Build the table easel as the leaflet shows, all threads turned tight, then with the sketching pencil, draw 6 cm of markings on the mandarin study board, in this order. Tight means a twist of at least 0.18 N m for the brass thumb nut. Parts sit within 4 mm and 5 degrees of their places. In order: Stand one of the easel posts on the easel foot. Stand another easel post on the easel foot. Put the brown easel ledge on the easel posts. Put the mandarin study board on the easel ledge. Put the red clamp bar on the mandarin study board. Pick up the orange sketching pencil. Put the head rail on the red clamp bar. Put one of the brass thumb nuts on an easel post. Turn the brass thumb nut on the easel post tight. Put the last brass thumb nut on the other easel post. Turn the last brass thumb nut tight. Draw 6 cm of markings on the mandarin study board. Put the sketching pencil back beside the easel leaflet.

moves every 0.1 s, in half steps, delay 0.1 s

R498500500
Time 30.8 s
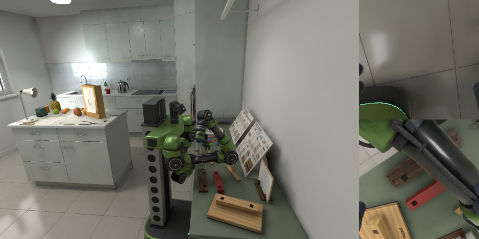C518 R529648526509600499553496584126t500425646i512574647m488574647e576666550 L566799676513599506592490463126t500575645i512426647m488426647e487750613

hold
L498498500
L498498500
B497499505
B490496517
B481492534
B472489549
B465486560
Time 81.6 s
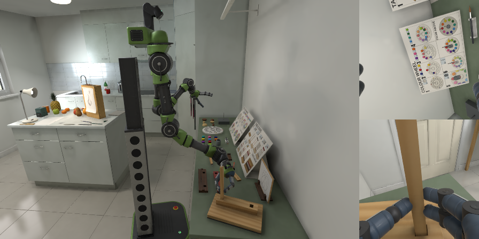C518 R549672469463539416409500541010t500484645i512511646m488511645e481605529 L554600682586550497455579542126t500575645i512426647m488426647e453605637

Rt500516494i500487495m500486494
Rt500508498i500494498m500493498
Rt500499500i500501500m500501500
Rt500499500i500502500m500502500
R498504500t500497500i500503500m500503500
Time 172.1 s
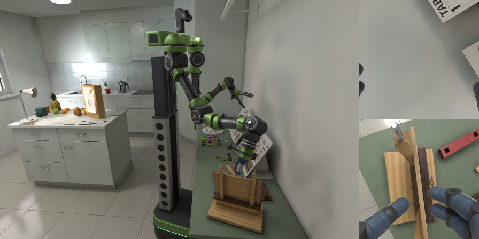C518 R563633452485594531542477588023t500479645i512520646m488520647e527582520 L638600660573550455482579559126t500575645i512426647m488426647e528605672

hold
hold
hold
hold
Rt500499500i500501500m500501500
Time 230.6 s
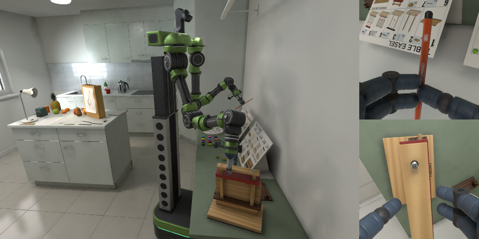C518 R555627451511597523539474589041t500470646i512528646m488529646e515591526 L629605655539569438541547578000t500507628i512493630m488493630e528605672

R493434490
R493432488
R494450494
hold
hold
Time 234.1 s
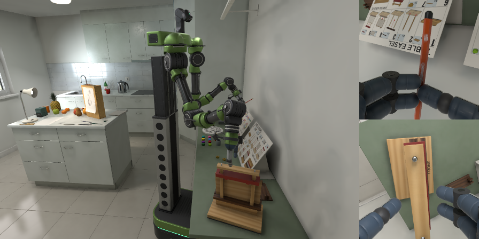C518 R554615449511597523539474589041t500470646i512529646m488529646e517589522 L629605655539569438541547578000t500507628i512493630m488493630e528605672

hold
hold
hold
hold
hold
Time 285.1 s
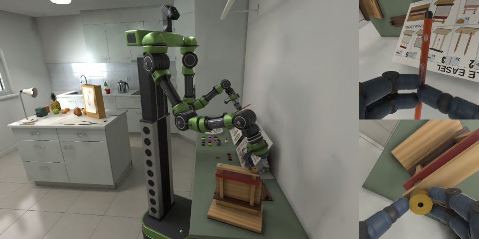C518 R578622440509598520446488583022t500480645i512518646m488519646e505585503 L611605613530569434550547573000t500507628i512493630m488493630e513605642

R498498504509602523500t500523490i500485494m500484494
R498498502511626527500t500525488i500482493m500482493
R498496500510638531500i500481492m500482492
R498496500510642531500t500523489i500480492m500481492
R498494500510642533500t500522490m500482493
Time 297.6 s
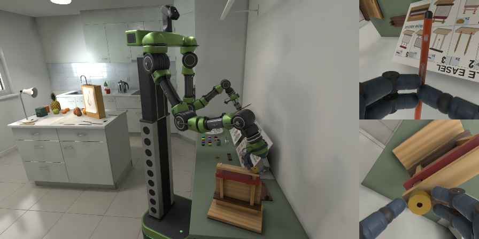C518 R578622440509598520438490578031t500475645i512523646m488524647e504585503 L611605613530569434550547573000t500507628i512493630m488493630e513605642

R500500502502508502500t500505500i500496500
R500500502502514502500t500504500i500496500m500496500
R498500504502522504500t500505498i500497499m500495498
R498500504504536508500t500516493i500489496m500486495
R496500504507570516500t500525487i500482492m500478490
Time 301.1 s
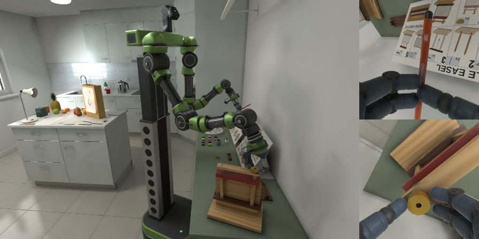C518 R578622440508598520443488581028t500477644i512522645m488523647e504585503 L611605613530569434550547573000t500507628i512493630m488493630e513605642

hold
R498498502
hold
hold
hold
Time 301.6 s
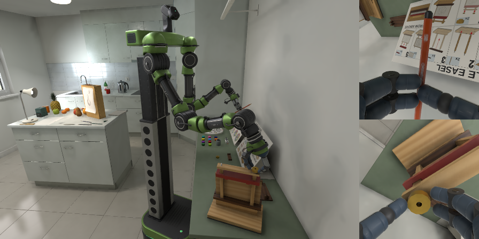C518 R578622440509598520438490578028t500477644i512522645m488523647e504585503 L611605613530569434550547573000t500507628i512493630m488493630e513605642

hold
hold
R498500502500502500500t500499501i500501501m500498500
R500502502502506502500t500502501i500498501m500495500
R500502502502510502500i500497501
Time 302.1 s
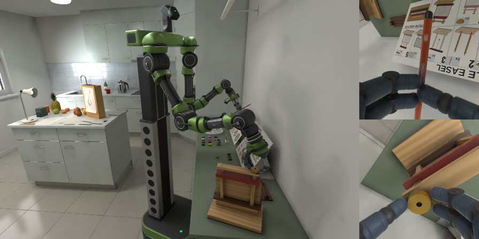C518 R578622440509598520438490578028t500477644i512522646m488523647e504585503 L611605613530569434550547573000t500507628i512493630m488493630e513605642

R500500502502514502500t500504501m500495500
R498500502502522504500t500504500i500496500m500496500
R496500504504536508500t500502499i500498499m500498499
R496500504507570516500t500513494i500490496m500490496
R496498504509602523500t500523489i500483493m500482492
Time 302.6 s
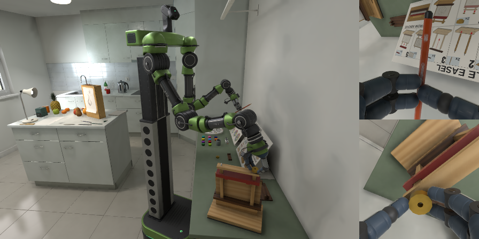C518 R578623440509597521452486587021t500480645i512518646m488518647e506584503 L611605613530569434550547573000t500507628i512493630m488493630e513605642

R498496502511626527500m500481493
R498496500510638529500t500524488i500483493m500478491
R498494500510640531500t500525487i500482492m500477490
R498494500510642533500t500526487i500481492m500476489
R498494500510642533500
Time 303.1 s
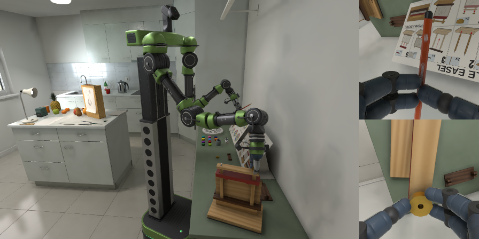C518 R578623440510597522531476592016t500483643i512515645m488518646e514577501 L611605613530569434550547573000t500507628i512493630m488493630e513605642

R496494500510634531500
R494492500507596522500
R492492502503552514500
R494492502502520506500
hold
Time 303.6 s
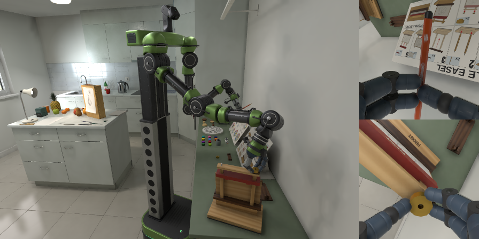C518 R578623440509597520591484537016t500483643i512515645m488518646e524561492 L612605613530569434550547573000t500507628i512493630m488493630e512605642

hold
hold
hold
R498492502500492498500t500517493i500487495m500483494
R496492502498484498500t500504499i500497499m500496499
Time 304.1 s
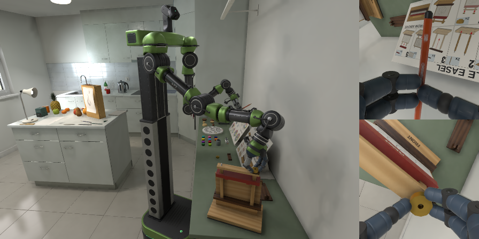C518 R578623440509597521592484536016t500483643i512515645m488518646e524560492 L611605613530569434550547573000t500507628i512493630m488493630e512605642

R496490502496474496500t500499500i500501500m500501500
R496488500496462492500t500498500i500502500m500502500
R498490500493430484500t500497500i500503500m500503500
R498496502491396477500
R498500502487372473500t500499499
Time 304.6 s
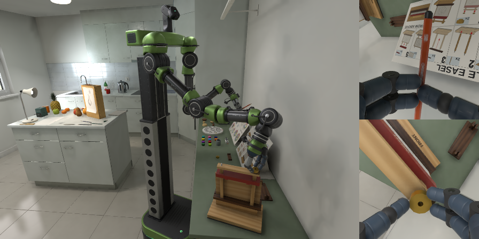C518 R578621439509597521576479561023t500479644i512518646m488521646e520569496 L611605613530569434551547573000t500507628i512493630m488493630e512605642

R498500502486364471500t500499500i500502500m500502500
R496500500486360471500t500498501i500503501
R496500502486360471500i500504501m500502500
R498500502486360469500m500501500
R498502500486368469500
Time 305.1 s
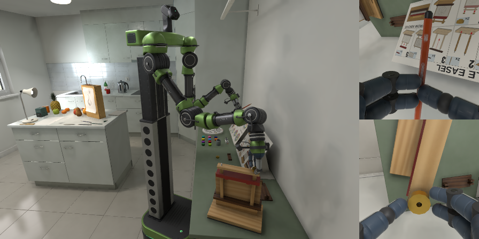C518 R578622440508597522497479598028t500477645i512521646m488523647e510581502 L611605613530569434550547573000t500507628i512493630m488493630e513605642

R500502500489404477500t500499500
hold
hold
hold
R498498502i500501500
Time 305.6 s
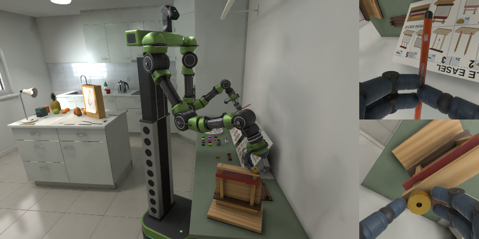C518 R578622439508598520438489578030t500476645i512523646m488523647e504585503 L611605613530569434550547573000t500507628i512493630m488493630e513605642

Rt500499500m500501500
hold
hold
hold
Ri500499500m500499500
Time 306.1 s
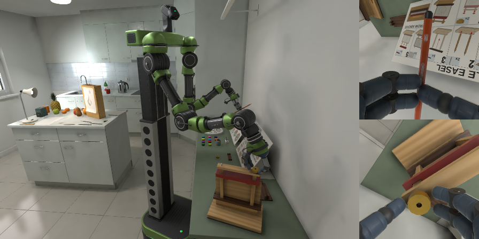C518 R578622439508598520438489578032t500475645i512524646m488524647e504585503 L611605613530569434550547573000t500507628i512493630m488493630e513605642

R500500502500502500500t500504500i500495500m500495500
R500500502500504500500
R500500502500508502500i500495500m500495500
R498500502502512502500t500504500i500496500m500495500
R498500504502522504500t500504500i500497500
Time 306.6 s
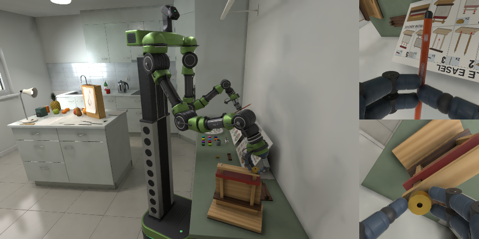C518 R579622439509598520441489580023t500478645i512519646m488519647e504585503 L611605613530569434550547573000t500507628i512493630m488493630e513605642

R496500504504536508500t500499500i500499500m500499500
R496498504507570514500t500510496i500492497m500491497
R496498504509602523500t500520491i500484494m500483493
R498496502511628527500t500525488i500481492m500480491
R498496502510638531500t500523489i500484493m500480491
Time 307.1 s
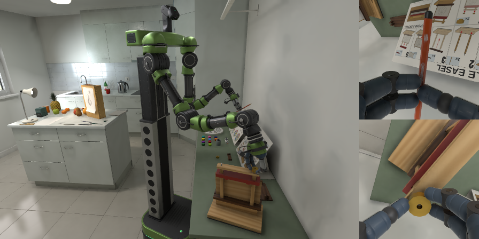C518 R578623440509597522472482594017t500481644i512514645m488518647e507583503 L611605613530569434550547573000t500507628i512493630m488493630e513605642

R498494500510642531500m500479492
R498494500510642531500t500522490m500479491
R498492500510642531500
R496492502510634531500
R494492502509596525500
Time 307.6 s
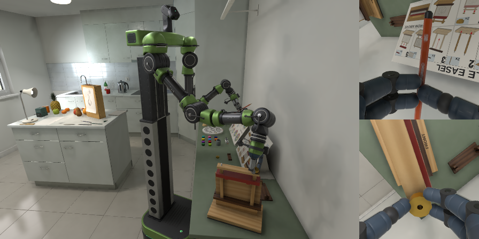C518 R578623440510597521567477571016t500482644i512513645m488517646e519571497 L611605613530569434550547573000t500507628i512493630m488493630e513605642

hold
R494492502502520506500
hold
hold
hold
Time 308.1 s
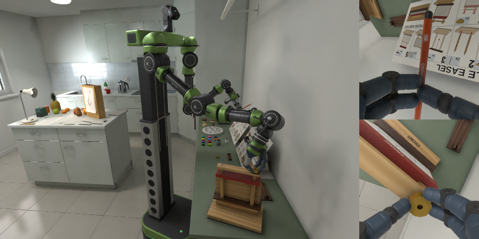C518 R578623440509597520592484536016t500482644i512513645m488517646e524561492 L611605613530569434550547573000t500507628i512493630m488493630e512605642

hold
hold
hold
R496492500500492498500t500515494i500489496m500485494
R496492500498484496500t500505499i500497499m500495499
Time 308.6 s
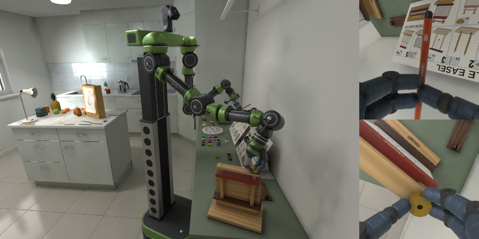C518 R578623440509597520592484535016t500482644i512513645m488517646e524561492 L611605613530569434550547573000t500507628i512493630m488493630e512605642

R496490498498472494500t500499500i500501500m500501500
R496488498496460492500t500498500i500502500m500502500
R498490498493428486500t500497500i500503500m500503500
R498496500491396477500m500503499
R498500502487372473500t500498500i500501499m500503500
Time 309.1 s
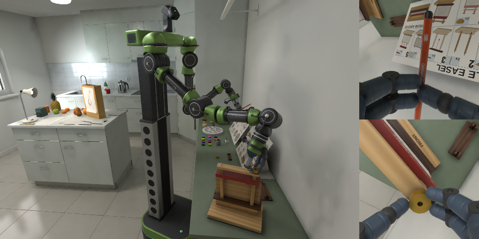C518 R578621439509597521576480561023t500479644i512518646m488520647e520569496 L611605613530569434550547573000t500507628i512493630m488493630e512605642

R498500502488364471500
R498498502486360471500t500501499i500501499
R498498502486360469500t500499500i500505501m500502500
R498500502486360469500t500499501
R498502500486368469500t500498501
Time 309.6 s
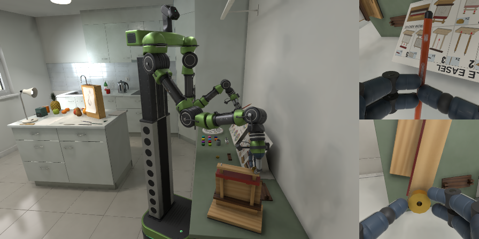C518 R578622440508597522487479597026t500478644i512520645m488523647e508582503 L611605613530569434550547573000t500507628i512493630m488493630e513605642

R498502500489404477500
Rt500499500i500502500
hold
hold
R498498504500498498500
